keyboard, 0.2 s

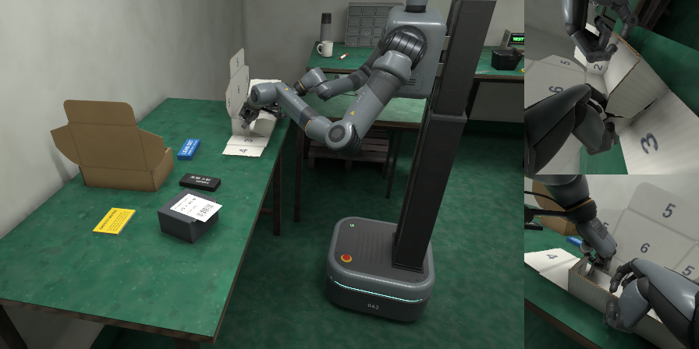R 40 605 1390, -33 92 -21, -94 -31 12, 5, tips 17 29 108, 25 57 104, 6 44 67, -13 41 60. L -85 618 1331, -51 86 4, -6 2 -100, 0, tips 16 -37 107, 24 -51 107, 6 -45 64, -14 -43 57. Base. Camera 662, -1 54 84, 100 2 0

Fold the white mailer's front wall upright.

R> a10 r3 w2 k5 q1 l2 z4 thumb -2 -14 5 index 1 10 5 middle 0 0 7 ring 0 1 5 L> j3
